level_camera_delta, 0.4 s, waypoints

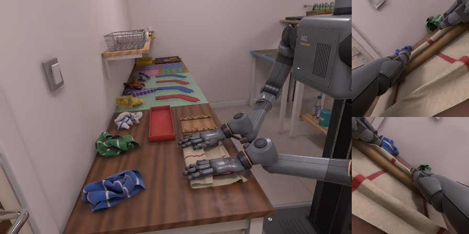R 65 558 829, -44 89 -4, -89 -45 -7, 28, tips 57 103 74, 33 143 96, 6 153 101, -22 144 97. L 78 557 649, -45 89 -3, 89 45 7, 28, tips 58 -103 75, 33 -143 97, 6 -153 101, -22 -144 97. Base. Camera 1325, -3 41 91, 100 8 0

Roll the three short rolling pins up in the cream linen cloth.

R512502501501500500501t502500500i500500501m500500500r500499501 L511501500500500500501t501500499i500501500m500500501r500500500
